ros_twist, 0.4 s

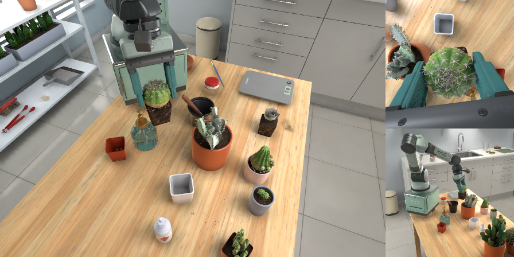R 391 -67 323, 30 -1 -96, -4 -100 0, 61. Camera 783 -153 664, -60 27 -75, 39 92 1

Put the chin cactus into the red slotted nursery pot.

twist: {linear: {x: -0.079, y: -0.098, z: -0.197}, angular: {x: -0.01, y: 0.01, z: -0.28}}
gripper: {position: 0.060}
